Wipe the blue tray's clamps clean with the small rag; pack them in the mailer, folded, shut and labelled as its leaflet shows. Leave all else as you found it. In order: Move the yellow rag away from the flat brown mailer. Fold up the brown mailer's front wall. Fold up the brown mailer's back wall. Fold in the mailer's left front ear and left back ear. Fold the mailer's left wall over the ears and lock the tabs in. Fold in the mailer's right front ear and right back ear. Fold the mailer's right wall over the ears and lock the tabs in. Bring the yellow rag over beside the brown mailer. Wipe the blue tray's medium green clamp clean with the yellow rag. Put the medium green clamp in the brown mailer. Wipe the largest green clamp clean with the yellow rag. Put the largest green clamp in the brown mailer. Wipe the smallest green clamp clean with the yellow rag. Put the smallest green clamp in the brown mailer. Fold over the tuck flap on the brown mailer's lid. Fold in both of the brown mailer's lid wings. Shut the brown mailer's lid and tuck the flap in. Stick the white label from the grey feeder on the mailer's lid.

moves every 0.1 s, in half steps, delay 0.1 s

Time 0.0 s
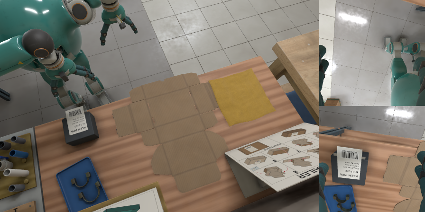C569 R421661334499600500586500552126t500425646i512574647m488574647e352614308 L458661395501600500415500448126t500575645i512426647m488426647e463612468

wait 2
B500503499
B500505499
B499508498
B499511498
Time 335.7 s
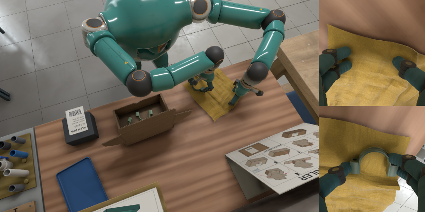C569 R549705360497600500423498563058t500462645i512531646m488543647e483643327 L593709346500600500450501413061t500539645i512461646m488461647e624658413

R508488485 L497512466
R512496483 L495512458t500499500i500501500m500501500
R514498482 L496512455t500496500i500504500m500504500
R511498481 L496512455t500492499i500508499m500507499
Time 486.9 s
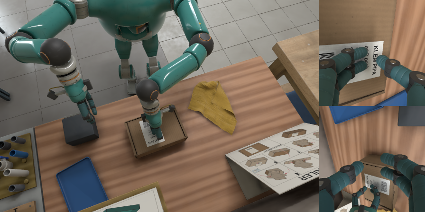C569 R443655302517587454470549581024t500479645i512520646m488520646e377640362 L501685294514592462532460414013t500515645i512485647m488485647e541647371

Li500501499
L498500505
L489502528
L482506545498498501500
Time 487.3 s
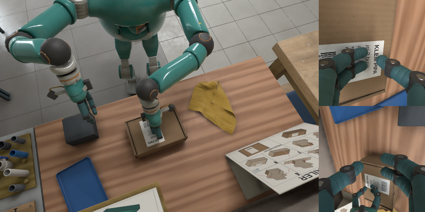C569 R443655302517587454469549581024t500479645i512520646m488520646e377640362 L501685296514591462532460414012t500515645i512486646m488486647e541647371

L485520534
L495534513500500500500
L501526502
L503514496m500497501
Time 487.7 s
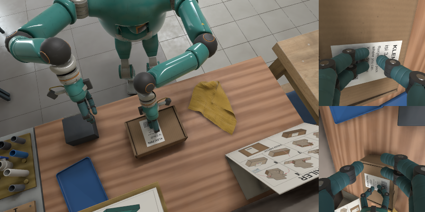C569 R443655302518587454469550581024t500479645i512520646m488520646e377640362 L498688302514591461532458415009t500515645i512489645m488490645e545649372

L504494494i500496503m500495502
L498476492i500495503m500494502
L471478485
L447496482i500499500m500499500
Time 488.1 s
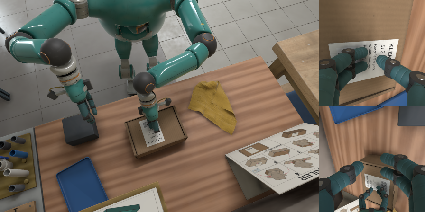C569 R444655301517587454469549581024t500479645i512520646m488520646e377640362 L497685300514591462532459415013t500515645i512486647m488486647e544648372

L457520485i500501500
L486534494i500501499
L502526499m500501500
L504514498
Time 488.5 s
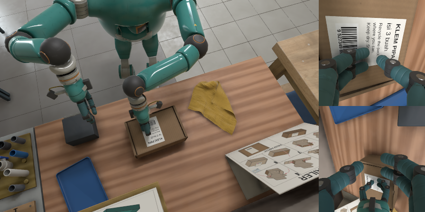C569 R443655302517587454469550581024t500479645i512520646m488520646e377640362 L490688299514591461532459415009t500515645i512489645m488489645e536649370

L505494496i500495502m500496502
L503476501
L491478527
L482496549i500499500
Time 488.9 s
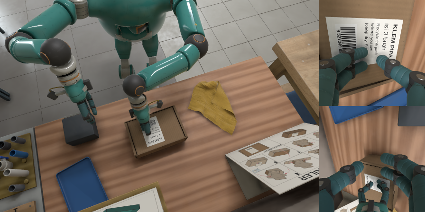C569 R444655301517587454469549581024t500479645i512520646m488520646e377640362 L490685299514591462532459415013t500515645i512486647m488486647e536648370

L487520537i500501500m500501500
L495534513i500501500m500501500
L500526500
L501512497i500498501m500498501
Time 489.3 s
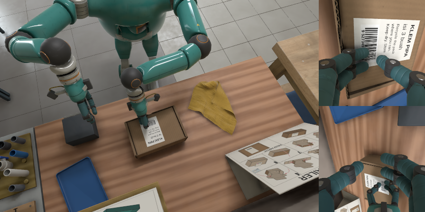C569 R444655302517587454470550581024t500479645i512520646m488520646e377640362 L487688306514591461532459415009t500515645i512489645m488490645e539649371

L502492495i500496502m500496502
L507476496i500495502m500495502
L531478509i500497501m500497501
L553494521i500499500m500499500
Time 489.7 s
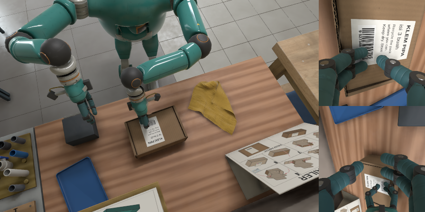C569 R443655301517587454470549581024t500479645i512520646m488520646e377640362 L489685306514591462532459415013t500515645i512486647m488486647e539648371

L541520516i500501500
L514534506m500501500
L500524500
L501516497i500498501m500498501
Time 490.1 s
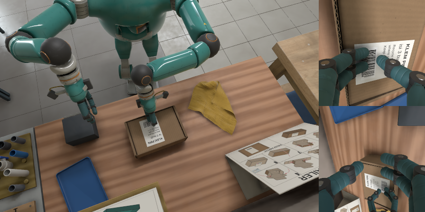C569 R444655302517587454469550581024t500479645i512520646m488520646e377640362 L495688309514591461532459415010t500515645i512489645m488489645e547649373

Li500496501
Li500495502m500495502
L501510497i500494502m500494502
L501494497i500494503m500494503
L502472499i500493503m500493503
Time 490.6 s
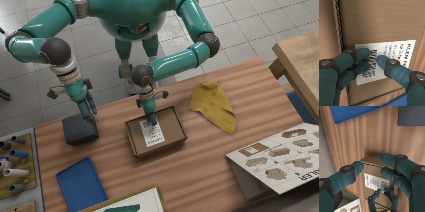C569 R443655302517587454470549581024t500479645i512520646m488520646e377640362 L495688309514591461532459415009t500515645i512489645m488489645e547650373

L506442508500502500500m500494502
L517424521497504499500i500501500m500500499
L536432542497508499500i500502499m500502499
L555446558495510498500m500503499
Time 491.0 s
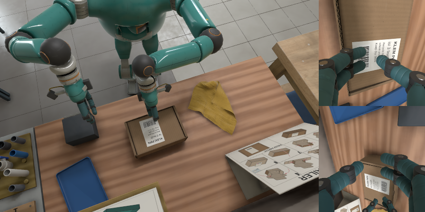C569 R443655302518587454470549581024t500479645i512520646m488520646e377640362 L498676312514591460530458414015t500515645i512484648m488484647e549644374

L566452566495512498500
L567454570495514498500i500501500
L565452570496514500500
L565452569497512499500e573478562
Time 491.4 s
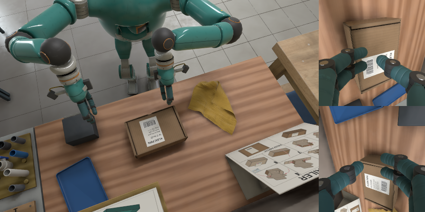C569 R444655302518587454469549581024t500479645i512520646m488520646e377640362 L512665327510588455521453414013t500515645i512486647m488486647e566640383

L563456565496512497500e566476566
L556460560496510497500
L544470545497508499500
L530478530497506499500
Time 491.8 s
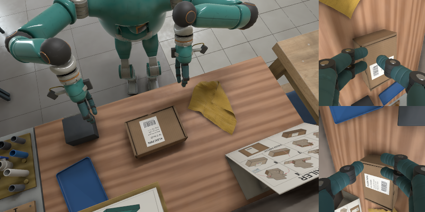C569 R444655302518587454469549581024t500479645i512520646m488520646e377640362 L525656340508587451513450414013t500515645i512486647m488486647e581636398

L514490515
hold
hold
hold
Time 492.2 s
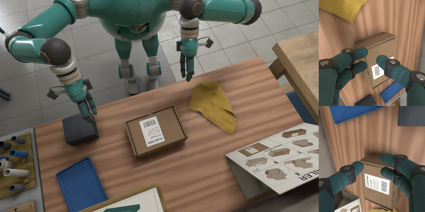C569 R443655302517587454470549581024t500479645i512520646m488520646e377640362 L528654343507586450511449415013t500515645i512486647m488486647e585635403

Rt500495500i500504500m500504500 Lt500504501i500495500m500496500
Rt500487500i500513500m500513500 Lt500513501i500487500m500487500
Rt500483500i500517500m500517500 Lt500520500i500479500m500479500
Lt500519500i500481500m500480500
Rm500507500
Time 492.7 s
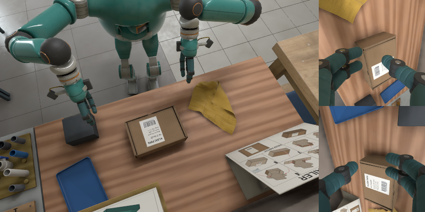C569 R444655302517587454469549581046t500468645i512531647m488531646e377640362 L528654343507586450511449414036t500527646i512475647m488475647e585635402

Lm500494500
hold
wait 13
R499498503
hold
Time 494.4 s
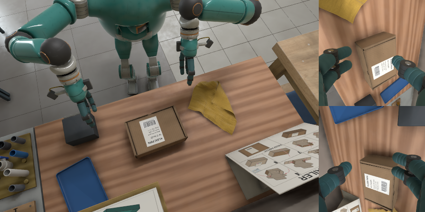C569 R444655302517587454469549581059t500461645i512538646m488537646e377640362 L528654343507586450511449414059t500539646i512463647m488462647e585635402

hold
hold
hold
hold
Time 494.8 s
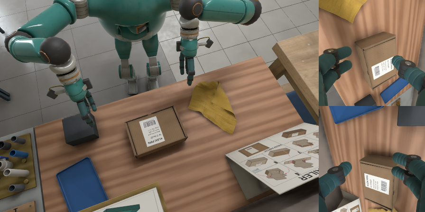C569 R443655302517587454469549581059t500461645i512538646m488537646e377640362 L528654343507586450511449414059t500539646i512463647m488462647e585635402

hold
hold
hold
hold
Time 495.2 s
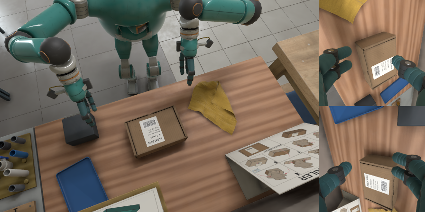C569 R443655302517587454470549581059t500461645i512538646m488537646e377640362 L528654343507586450511449414059t500539646i512463647m488462647e585635402

hold
hold
hold
hold
